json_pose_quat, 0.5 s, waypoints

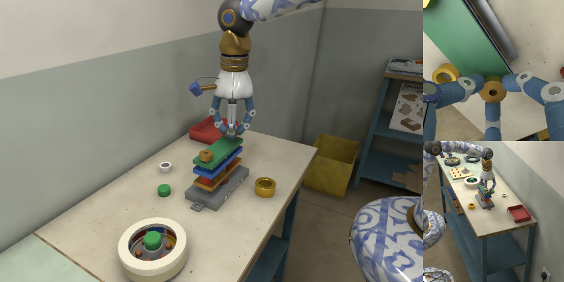R 531 55 127, 0 0 -100, 44 -90 0, 22, tips 0 -19 145, 16 9 145, -18 9 145. Base. Camera 252 610 431, 46 -75 -47, -86 -52 0
{"arm": {"position": [0.531, 0.055, 0.127], "rotation": [0.002, 0.975, 0.224, 0.002], "gripper": 0.022, "thumb": [0.000, -0.019, 0.145], "index": [0.016, 0.009, 0.145], "middle": [-0.018, 0.009, 0.145]}, "base": [0.000, 0.000, 0.000]}

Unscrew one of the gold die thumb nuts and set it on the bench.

{"arm": {"position": [0.532, 0.055, 0.128], "rotation": [0.003, 0.711, 0.703, -0.001], "gripper": 0.008, "thumb": [0.000, 0.004, 0.131], "index": [-0.015, -0.009, 0.121], "middle": [0.015, -0.008, 0.120]}}
